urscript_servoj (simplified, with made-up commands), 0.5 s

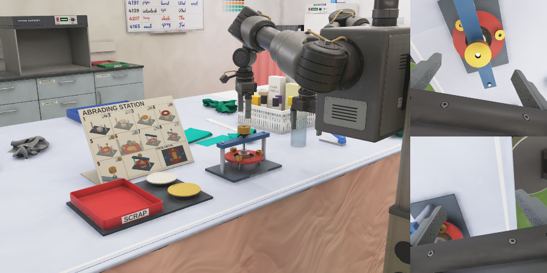R joints 105 27 -116 128 -67 -1 102, 409 -192 171, 0 0 -100, -100 7 0, 110. L joints 106 -16 -120 53 -71 32 37, 591 -43 234, 0 0 -100, 83 -56 0, 110. Torso joints 787. Base. Camera -500 1137 596, 72 -64 -28, -67 -74 -2
right: servoj([1.8295, 0.4704, -2.0281, 2.2349, -1.1638, -0.0152, 1.7765])
right: rq_move(0)
left: servoj([1.8483, -0.2842, -2.0861, 0.9266, -1.2420, 0.5631, 0.6442])
left: rq_move(0)
set_torso([0.787])
set_base([0.000, 0.000, 0.0000])

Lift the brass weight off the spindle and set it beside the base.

right: servoj([1.8300, 0.4707, -2.0280, 2.2374, -1.1639, -0.0162, 1.7786])
left: servoj([1.7299, -0.2859, -2.1088, 0.9151, -1.1839, 0.4688, 0.6608])
left: rq_move(88)
set_base([0.000, 0.000, 0.0004])
